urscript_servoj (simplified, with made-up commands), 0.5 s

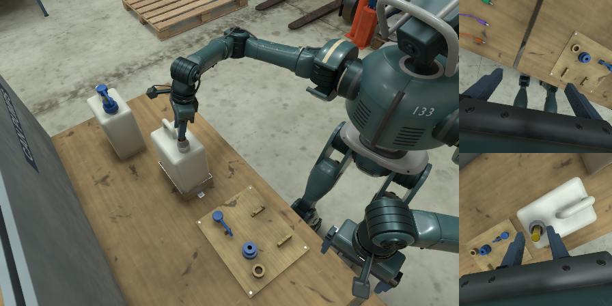R joints 97 78 -81 96 -97 95 -135, 459 -481 1050, 23 -12 -97, -47 -88 0, 39. L joints 107 26 -91 81 -76 98 -124, 506 115 1080, 0 0 -100, 0 -100 0, 110. Torso joints 380. Base. Camera 798 79 1718, -43 -44 -78, -67 74 -5
right: servoj([1.6976, 1.3642, -1.4172, 1.6764, -1.6994, 1.6611, -2.3632])
right: rq_move(164)
left: servoj([1.8678, 0.4620, -1.5919, 1.4220, -1.3238, 1.7186, -2.1654])
left: rq_move(0)
set_torso([0.380])
set_base([0.000, 0.000, 0.0000])

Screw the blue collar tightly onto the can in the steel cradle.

right: servoj([1.8009, 1.2289, -1.4635, 1.6632, -1.6361, 1.7735, -2.1075])
right: rq_move(110)
left: servoj([1.8714, 0.4602, -1.5902, 1.4175, -1.3212, 1.7231, -2.1670])
set_torso([0.378])
